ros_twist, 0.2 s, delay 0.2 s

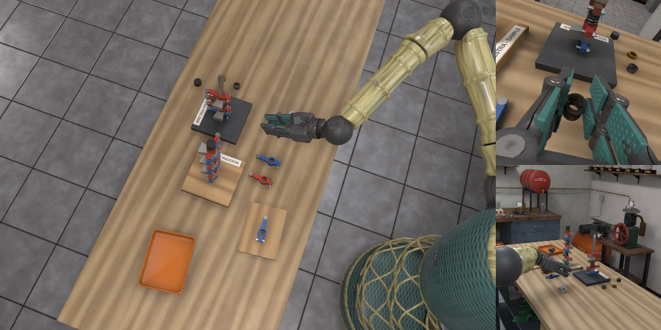R 800 -215 75, 87 -1 -49, -1 -100 0, 23. Camera 689 436 1364, 9 -36 -93, -94 -35 4

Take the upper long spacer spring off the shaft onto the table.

twist: {linear: {x: -0.008, y: 0.002, z: -0.043}, angular: {x: 0.00, y: 0.00, z: 0.00}}
gripper: {position: 0.001}
